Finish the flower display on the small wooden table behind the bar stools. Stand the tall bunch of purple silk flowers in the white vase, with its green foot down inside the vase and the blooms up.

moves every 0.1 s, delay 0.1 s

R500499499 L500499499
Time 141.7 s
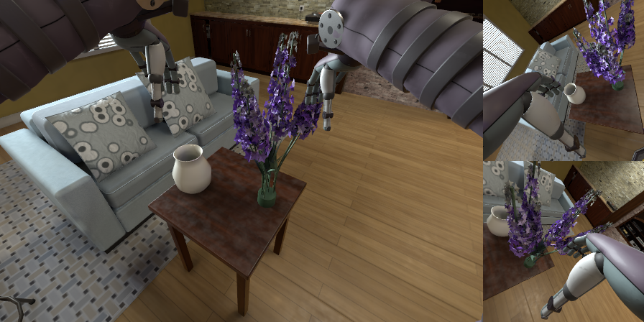C540 R547560370500600500496500600114t515476637i521609641m504609641r487610636l472611618e576535261 L463546354500600500504500400114t515524637i521391641m504391641r487390636l472389618e426535255

L500503501500500499500
L500508504501501496500
L501518512501502491500
L502529520502502486500
L503540528503501483500
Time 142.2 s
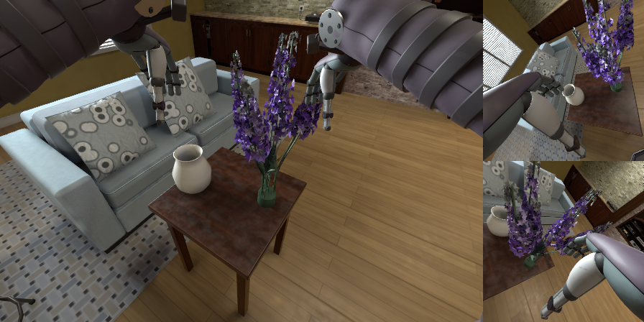C540 R547560371500600500496500600114t515476637i521609641m504609641r487610636l472611618e576535261 L463548356504600500503500400114t515524637i521391641m504391641r487390636l472389618e425535254

L505547533504500480500
L507551534504499479500
L509553535504497479500
L511553535504495479500
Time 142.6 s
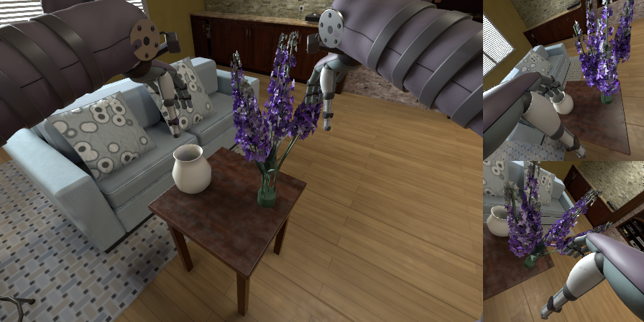C540 R547560371500600500496500600114t515476637i521609641m504609641r487610636l472611618e576535261 L466563367525597503502503400114t515524637i521391641m504391640r487390636l472389618e423536253

L513554534504494480500
L515554533505492481500
L517554532505491481500
L519554531505490481500
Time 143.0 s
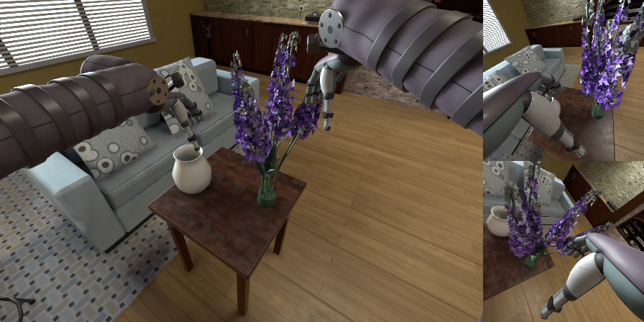C540 R547560371500600500496500600114t515476637i521609641m504609641r487610636l472611618e576535261 L472581379547588510509506401114t515524637i521391641m504391640r487390636l472389618e424536258

L520555530505490482500
L520552527506489483500
L520548523506490484500
L521543519506491485500
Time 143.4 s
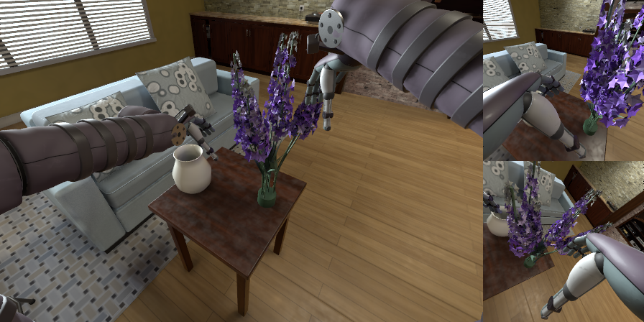C540 R547560371500600500496500600114t515476637i521609641m504609641r487610636l472611618e576535261 L479599391562576521523508403114t515524637i521391641m504391640r487390636l472389618e428536267

L522544519506490485500
L525548520507488485500
L527551519508487484500
L528551517509486484500
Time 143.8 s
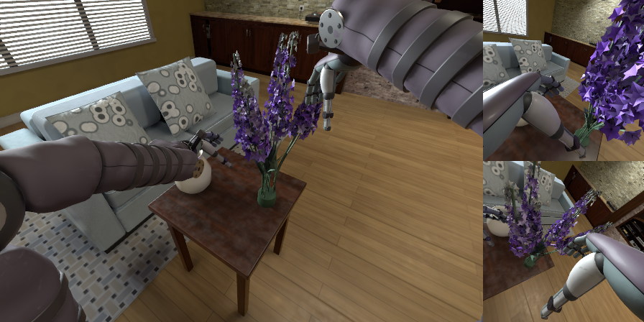C540 R547560370500600500496500600114t515476637i521609641m504609641r487610636l472611618e576535261 L487614399572561533535509407114t515524637i521391641m504391640r487390636l472389618e442536279

L529550514510486484500
L530548511511487485500
L531546507512487485500e556538547
L531543503513488486500e554543543
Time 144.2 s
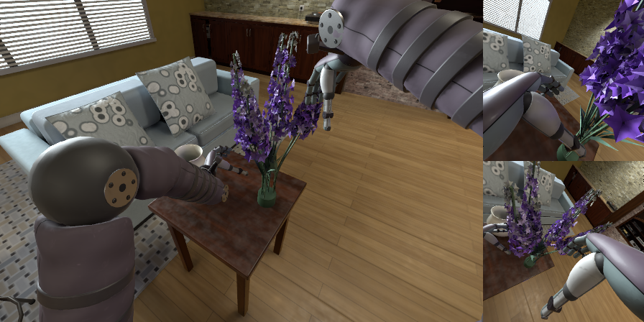C540 R547560370500600500496500600114t515476637i521609641m504609641r487610636l472611618e576535260 L497631405575543551551511415114t515524637i521391641m504391640r487390636l472389618e460544296

L530540500513488486500e551546538
L528535498513489488500
R499499498 L522527496511492490500
L516519496508494493500
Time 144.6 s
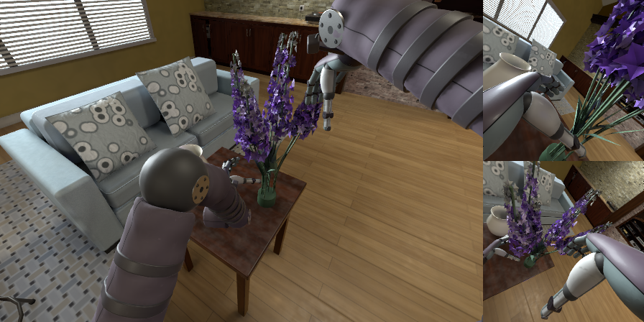C540 R547560370500600500496500600114t515476637i521609641m504609641r487610636l472611618e576535260 L507644407572522566565514425114t515524637i521391641m504391640r487390636l472389618e478559309

L508510497505497496500
L504504498
hold
hold
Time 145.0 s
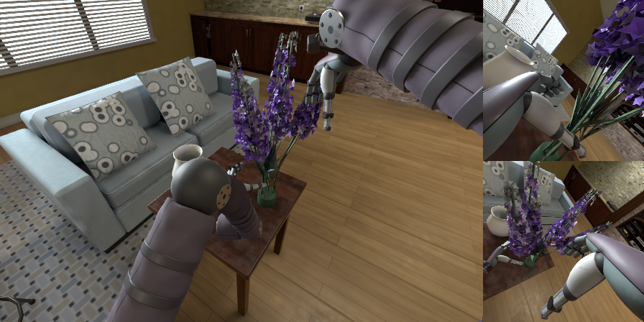C540 R547560370500600500496500600114t515476637i521609641m504609641r487610636l472611618e576535260 L511649407569513571569516430114t515524637i521391641m504391640r487390636l472389618e484567314

L499499499
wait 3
L498498498
hold
hold
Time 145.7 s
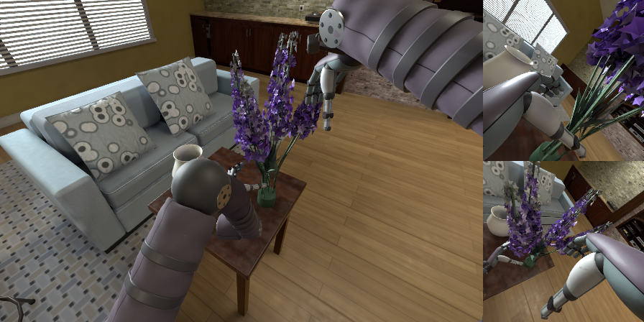C540 R547560370500600500496500600114t515476637i521609641m504609641r487610636l472611618e576535260 L511649406569513571569516430114t515524637i521391641m504391640r487390636l472389618e484567314

hold
L503499503
L507500507
L514501515
L519502521
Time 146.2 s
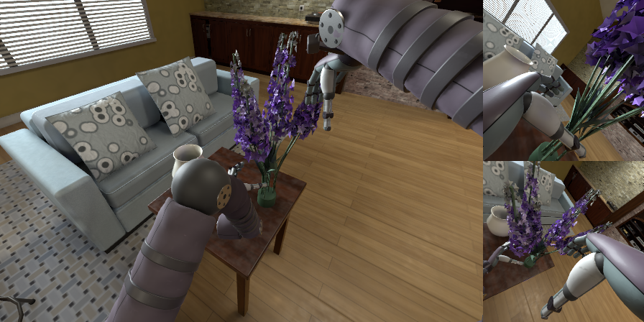C540 R547560370500600500496500600114t515476637i521609641m504609641r487610636l472611618e576535260 L512649407569513571569516429114t515524637i521391641m504391640r487390636l472389618e484567314

L524501525
L526501526
L526499525
L523499524
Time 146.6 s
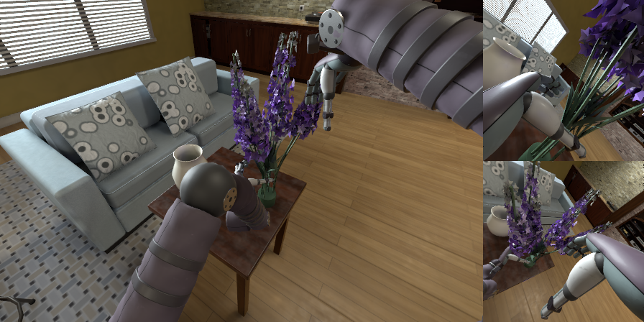C540 R547560370500600500496500600114t515476637i521609641m504609641r487610636l472611618e576535260 L520650416569513571569516429114t515524637i521391641m504391640r487390636l472389618e486571316

L520498520e510513503
L517499517
L514499513
L510499511
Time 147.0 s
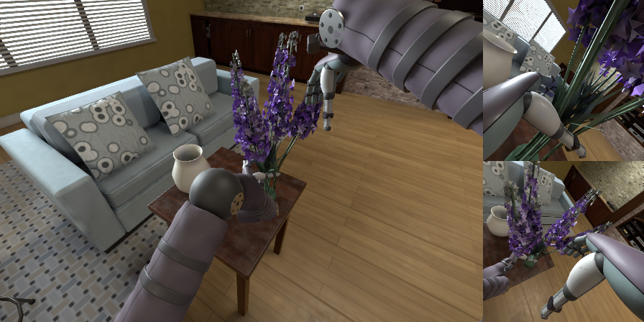C540 R547560370500600500496500600114t515476637i521609641m504609641r487610636l472611618e576535260 L528650424569513571569516429114t515524637i521391641m504391640r487390636l472389618e490577318

L506499506
hold
hold
hold
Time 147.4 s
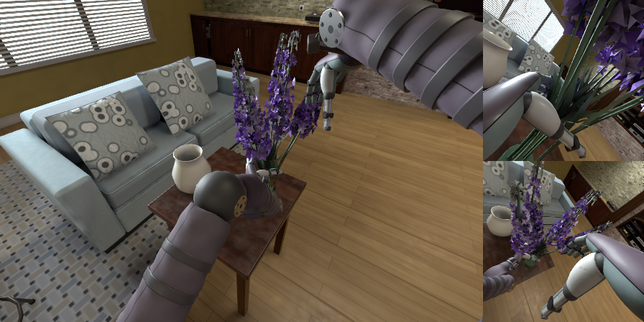C540 R547560370500600500496500600114t515476637i521609641m504609641r487610636l472611618e576535260 L531650426569513571569516430114t515524637i521391641m504391640r487390636l472389618e490578318

hold
hold
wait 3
Lt500496502i500505500m500505500r500505500l500504502
Lt500489502i500512500m500512500r500512500l501510503
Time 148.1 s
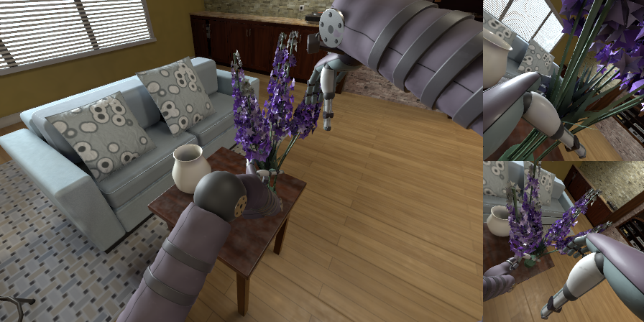C540 R547560370500600500496500600114t515476637i521609641m504609641r487610636l472611618e576535260 L531650426569513571569516430114t515524637i521391641m504391640r487390636l472389618e490578318

Li500512500m500512500r500512500
Lt500486501i500512500m500512500r500512500l500512500
Lt500487500i500512500m500512500r500512500l500510499
Lt500489500i500512500m500512500r500512500l500510499
